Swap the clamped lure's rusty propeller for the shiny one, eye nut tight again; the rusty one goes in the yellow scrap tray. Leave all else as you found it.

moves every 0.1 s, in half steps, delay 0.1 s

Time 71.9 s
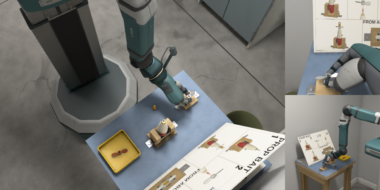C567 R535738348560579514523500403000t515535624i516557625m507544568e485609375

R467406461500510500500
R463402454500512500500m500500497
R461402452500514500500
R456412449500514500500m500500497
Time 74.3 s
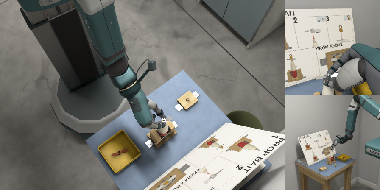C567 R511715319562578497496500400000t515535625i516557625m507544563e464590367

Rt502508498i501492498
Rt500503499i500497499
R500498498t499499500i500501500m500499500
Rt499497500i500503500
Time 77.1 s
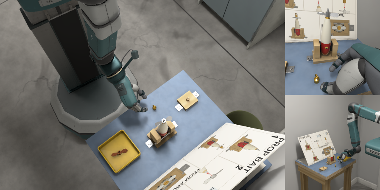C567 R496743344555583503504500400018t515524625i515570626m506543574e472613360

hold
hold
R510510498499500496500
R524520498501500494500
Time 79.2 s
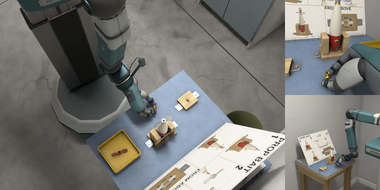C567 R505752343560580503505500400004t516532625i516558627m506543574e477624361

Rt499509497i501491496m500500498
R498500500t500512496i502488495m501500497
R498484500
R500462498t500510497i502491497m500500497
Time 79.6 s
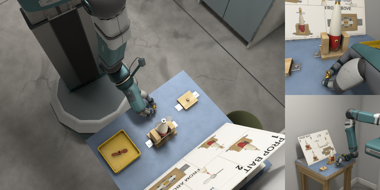C567 R505751343560580503505500400003t516533625i516557626m507544572e477623361

R501438496t500506498i501494498m500500497
R501418494t500505498i500495498m500500497
R502400489500502500500i500494498m500500497
R505390485m500500497
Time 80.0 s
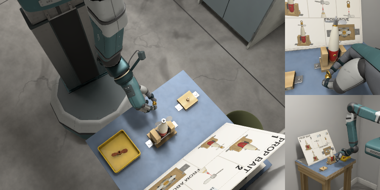C567 R505734341560580503505500400003t516532624i516557626m507544568e473605364

R507386482500502500500t501507498i501493498
R506388479500502500500t501509498i501492498m500501498
R510400464500504500500t501507499i501493498
R515418447500506500500t501505499i501495498
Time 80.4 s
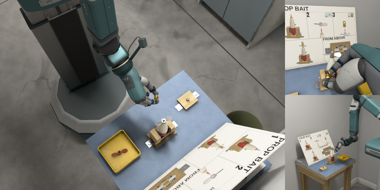C567 R506710336560580501502500400004t516533624i516557626m507545565e463583373

R519454427500508500500t500505499m500499501
R520488419500508500500
R517514436t500506498
R507522460500504500500t501508498i501493498
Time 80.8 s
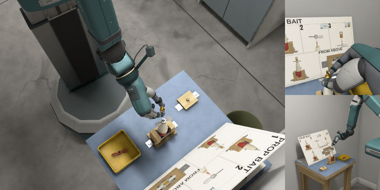C567 R511705321560580499498500400003t516532625i516558625m507544566e460582372

R501516482i501492498m500501499
Ri501493498m500501498
Rt500505499i501494499m500500499
Rm500500501
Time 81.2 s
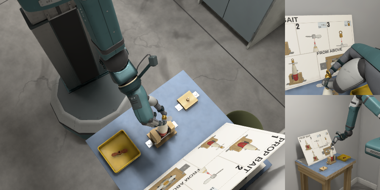C567 R511707318560580498497500400004t516533624i516558626m507545565e461584371

R498502500i501494498
R498508500m500500501
R500514500
R502516500
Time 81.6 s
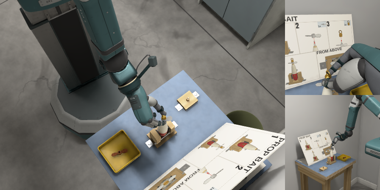C567 R511709318560580498497500400004t516532625i516557626m507545566e461585370

R500514500
R500508500
Rt501506498
Rt501508498i501493498
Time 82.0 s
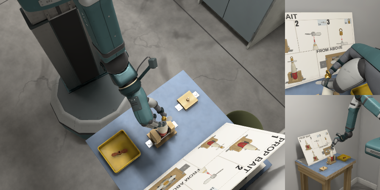C567 R511711318560580498497500400003t517533624i516557626m507544566e462586369

Ri501492498m500500499
Rt500511497i501489497m500500498
R498504500499504494500t501518494i503483493
R498504500499508486500t502523491i504478490
R496506503498514478500m500500499
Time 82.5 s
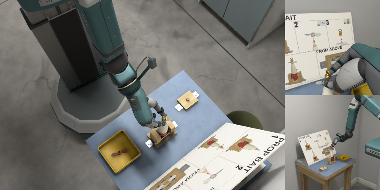C567 R511711318564577496494500400002t516533624i517556626m507545565e462588368

R494506503496516468500
R494508503495518462500t502522492m500501499
R494508503495516460500
R496508503492514459500
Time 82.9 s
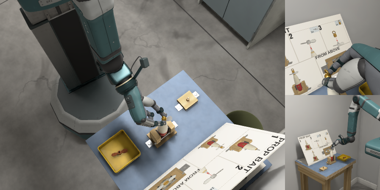C567 R510711319580558485482500402002t516534624i518557626m507545563e465596364

R496510503490512455500
R496510503488510455500
R496510503489508459500
R496506501493504475500
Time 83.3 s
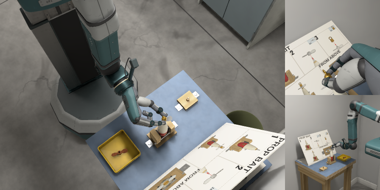C567 R510712319592529475474499403003t517534624i518557626m507545563e469611359

R498502500498502490500
hold
Rt502519493i502481492m500500499
Rt502512496i501488495
Rt500504499i499496499m500499500
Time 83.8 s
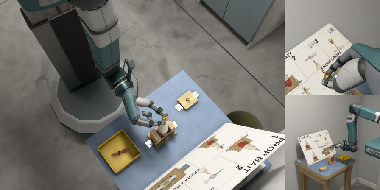C567 R510712319593525474473500404003t517533624i518557626m507545563e470613358

R498498500t499499500i499501500m500500501
R498496500t500497500i500503500
R500494500t500495500i500504500
R500484500t499490500i499512499m500499505
R498474500501500506500t499493500i498510500m500498507
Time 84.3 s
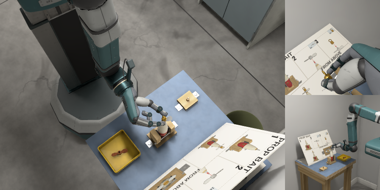C567 R510711319593525474473500404010t517529624i517561626m507545564e469612359

R490464502504496532500t499497500m500499507
R480458502508490557500i499501500m500500505
R476462502513484571500m500500504
R476470502515480570500
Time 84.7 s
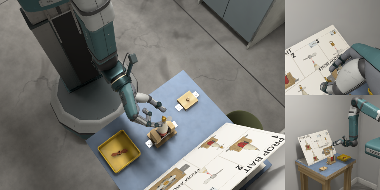C567 R507704319583551480478497402018t516524625i516570626m507544572e462589366

R480478502514480554500
R486484501511484539500
R494492499506492521500
hold
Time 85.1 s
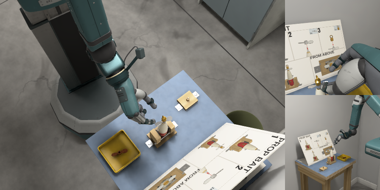C567 R502701320561579494492499400018t516524625i516569626m507543574e455577374

hold
R500500500500500500500t500492500i504497500m499495502
R500500500t500484500i505481495m499499507
Ri504481495m499500508
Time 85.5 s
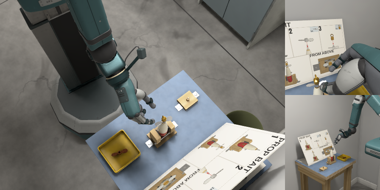C567 R502701320560580495492500400019t516520625i518567626m506541576e455577374

Ri501483494m500500508
Ri500489496m500499506
Rm500499506
Rm500499506
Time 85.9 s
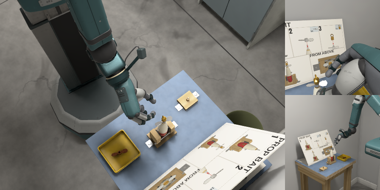C567 R502701320560580495492500400020t515508625i521545619m506540586e455577374

Rm500499506
Rm500499506
Rm500500506
Rm500500506
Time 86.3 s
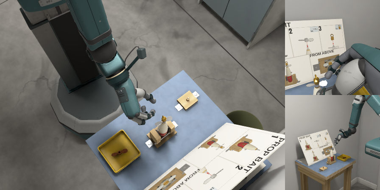C567 R502701320560580495492500400018t515508625i521543618m506539594e455577374

Rm500500506
R500500500500498502500m500500506
R508498497504492513500m500501506
R515496491509482527500m499501506
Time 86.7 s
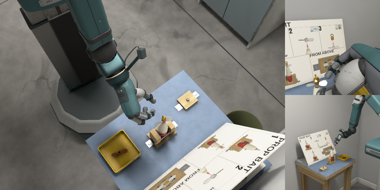C567 R502701320559581496494500400018t515508625i521543618m506539602e455576374

R526494485514470542500m499502506
R533492482520458553500m500502506
R538494483523448557500m500502506
R538498485526442554500m500503506
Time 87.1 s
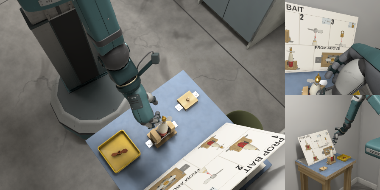C567 R507700318528595518517513402020t516508625i521543618m505542610e456576376

R538500487530440552500m500502505
R537502489533440547500
R533506492534442541500
R528510495530446533500
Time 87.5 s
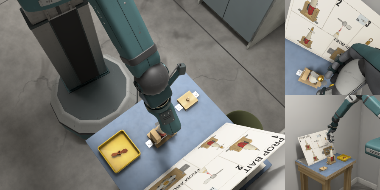C567 R513701316479589540547545424021t516508625i521543618m505544616e465590369

R516522499520464519500
R506532501510486508500
R500534500
R500530500500500500500
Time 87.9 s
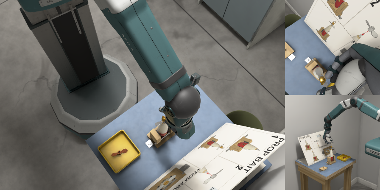C567 R516706316459580544555560442021t516508625i521543618m505544616e470601365

R500518500
hold
hold
hold
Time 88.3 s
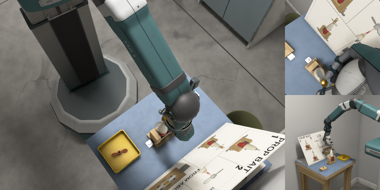C567 R516709316459580544555560442021t516508625i521543618m505544616e471602364

R493500507
R484500515
R481498520
R483498517500504500500
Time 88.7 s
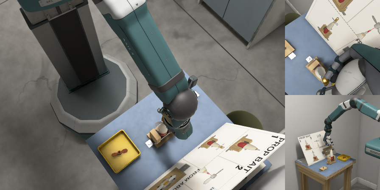C567 R514709318459580544555560442021t516508625i521543618m505544616e470599365

R489500508500526500500
R496500499500552500500m499501499
R495500497500576500500
R493500497500592500500
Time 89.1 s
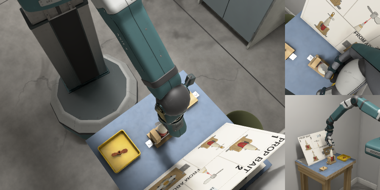C567 R512709319472580553537560429021t516508625i521543618m505545616e468596366

R493500497500598500500i499501499
R491500498500600500500m501499500
R492500499500598500500i499501499m501498501
R492500499500596500500
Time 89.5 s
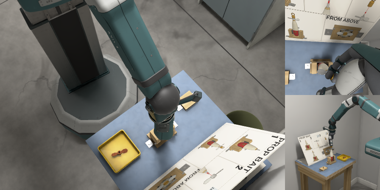C567 R513709319515580558480560422021t516508625i520544617m505545616e465592366

R492498501500596500500i500500501m500499500
R492500503500596500500i501499502m500500499
R495500505500594500500m499501499
R495500505500594500500i501499501m499501499
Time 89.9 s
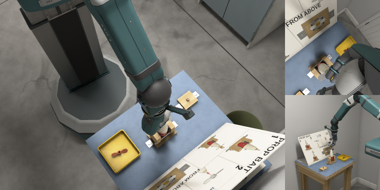C567 R512709318550580534434560455021t516508625i520543618m505544616e464588369

R497500507500592500500i501499500
R497500507502592500500
R499500506502592500500i500500498m501499500
R501500506500588500500i499503499m501498501
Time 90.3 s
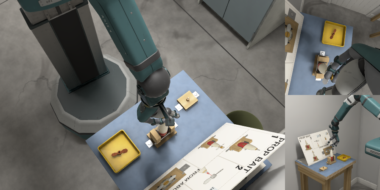C567 R512709318560580494421560508021t516508625i521542619m504545615e465586371

R501500506500578500500i500505500m501497501
R499500506502564500500i499504500
R491500508502538502500i499502500
R484500513500514500500i499499501m500499499
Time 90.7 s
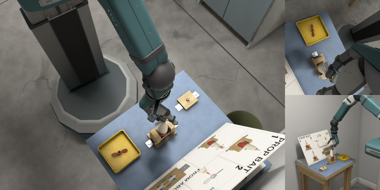C567 R512709318549580464436560547022t516508625i520546617m505543617e466586373

R479500516i499497501m500500498
R481498516500500500500i500494500m500502498
R490498510m500503499
R496500503i501500500m500502501
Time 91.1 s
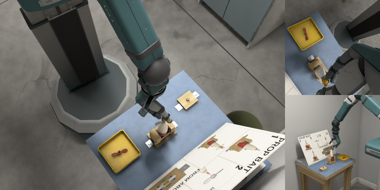C567 R508709321548580463437561549020t516508625i520541618m505544615e464583374

hold
Ri500503500
R500500498500496500500i500502500
R497500492500476500500
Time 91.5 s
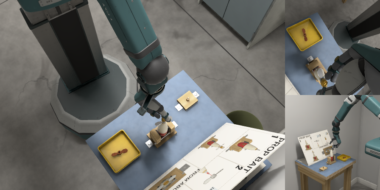C567 R507709321548580463437560548021t516508625i520542618m505545616e464583374

R494500487500450500500
R492500481500426500500
R496500478500410500500
R500500476500402500500
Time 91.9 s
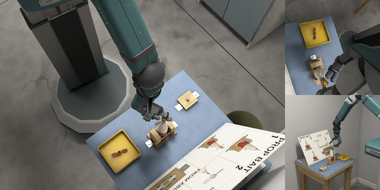C567 R507709319559580486422560518021t516508625i520543618m505545616e462584371

R504500475500400500500
R508500476500398500500
R514500477500398500500
R519500480500396500500
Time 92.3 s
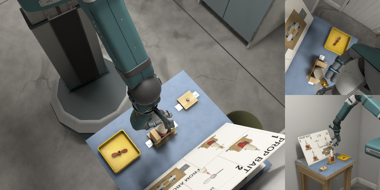C567 R508709316552580531431560460021t516508625i520543618m505545616e462589366

R521500484500392498500
R526500489498390498500
R528500495500388498500
R529500501500388500500
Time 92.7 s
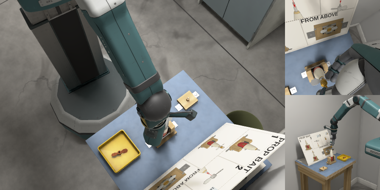C567 R511709314514580559482560422021t516508625i520543618m505545616e465597363

R527500505500386500500
R527500513500384500500
R524500518500382500500
R518500523500382500500
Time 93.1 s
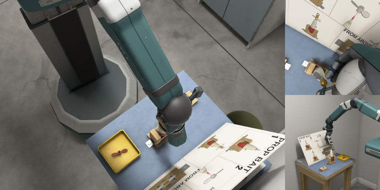C567 R515709315464580549547560436021t516508625i520543618m505545616e471602364

R513500526500382500500
R507500529500382500500
R501498530500384500500
R493500530500386500500
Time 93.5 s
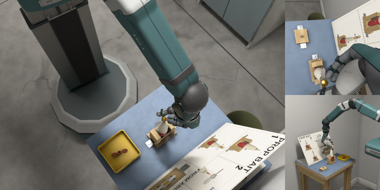C567 R517709319440580503580560496021t516508625i520543618m505545616e474600369

R489500526500386500500
R484500521500388500500
R479498520500390500500
R476498515500392502500
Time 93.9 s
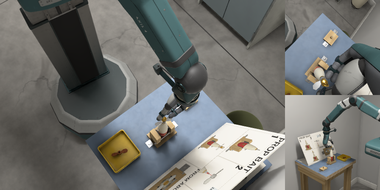C567 R515709323458580456556560557021t516508625i520543618m505545616e473592374

R473500509500394502500
R472500503500396500500
R473500499500398500500
R474500493500400502500
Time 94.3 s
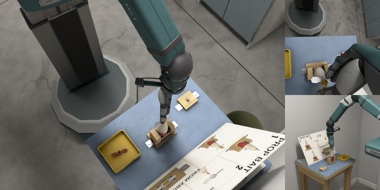C567 R511709324502580439498561580021t516508625i520543618m505545616e469586376

R475500488500408502500
R484500489500444500500
R493498495500480500500
hold
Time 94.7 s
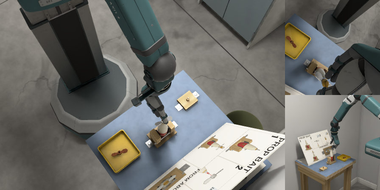C567 R508709322532580449458560568021t516508625i520543618m505545616e466584375

R500500502
R502500500
R503500495
R506500489
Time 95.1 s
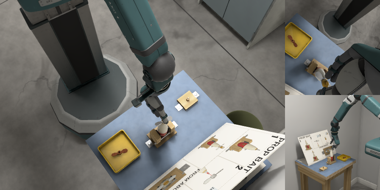C567 R508709322532580449457560567021t516508625i520543618m505545616e466584375

R508500486
R510500486
R512500488
R514500487500504500500m499499500
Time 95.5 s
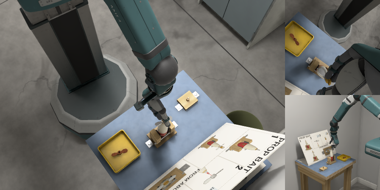C567 R510709319532580449457560568021t516508625i520543618m505545616e467586374

R509500494500524500500m499498501
R509500496500546498500
R512502498500572500500i500499500m500497501
R513502496500592500500m501497501
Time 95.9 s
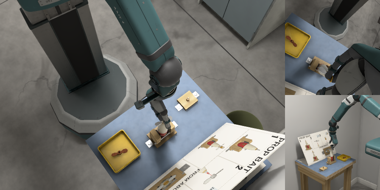C567 R511708319519580443475560576021t516508625i520543618m504545616e469588374

R513502494500600500500
R511502492498602498500m501497500
R508504488500604498500m500497498
R506504487500606500500i500501500m500497497
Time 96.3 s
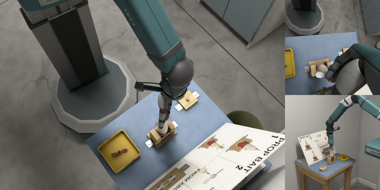C567 R512708320476580445532560573020t516508625i520543618m505544617e471592372

R505502493500608500500m500499496
R506500497500608500500m500502497
R505500495500608500500m500504499
R503500493500608498500i500501500m500506503
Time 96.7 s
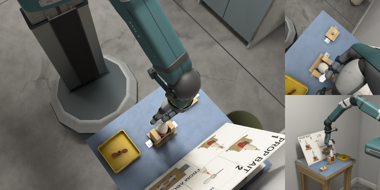C567 R511709319443580480575560527020t516508625i520543618m505543613e472597369

R502500491498608498500m499506506
R501500492500608500500m499503505
R498500490500608500500m499499504
R496502491500610500500i500500501m499496502
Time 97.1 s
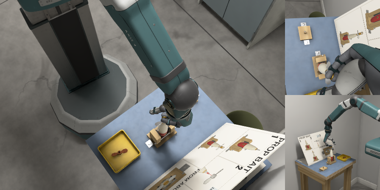C567 R512709320446580527571560464023t516508625i520544618m504547617e470598366

R497500492500610500500i500499501m500495500
R495500495500608500500m501495497
R493500495498608498500i500499500m501499496
R491500498500606500500i500499499m501503497
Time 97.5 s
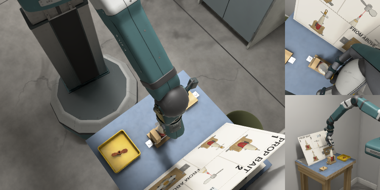C567 R512709319483580558522560423020t516508625i520543618m504542617e467595365

R492500499500606500500m500506499
R492500499500606500500i500501498m501506499
R492500501500604500500i499502499
R492498501500602500500i499503500m500499501
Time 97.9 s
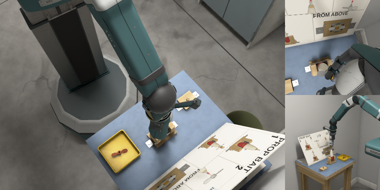C567 R513709319530580552461560430022t516508625i520542617m505548614e464591367

R492500503500602500500i499503501m499495502
R493500505500600500500i500502502m500490499
R495500507500598500500i501500503m501491500
R497500507500598500500i501497501m500498500
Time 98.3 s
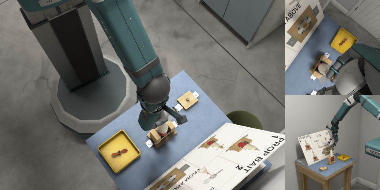C567 R512709318558580518424560476020t516508625i520544618m505542616e464587370

R499500506500598500500i501497501m500503500
R501500506500596500500i500497499m499508500
R501500506502582500500m500510500
R499500504502564500500i500501498m501508500
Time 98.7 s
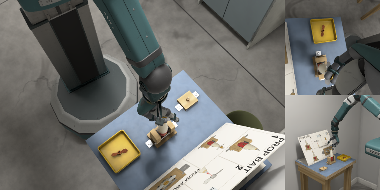C567 R512709318555579475427561532021t516508625i521541619m504546616e466586372

R491500508500538500500i500506500m501503500
R482500513500514500500i499508501m501498502
R479500516i499507501m500494502
R481500516i499502500m499495500
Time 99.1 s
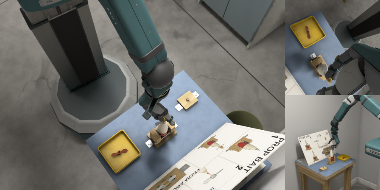C567 R509709320548579463437561548025t516508625i520547618m506549617e465584373

R490500510i500497500
Ri501495500
hold
R500500500500502500500
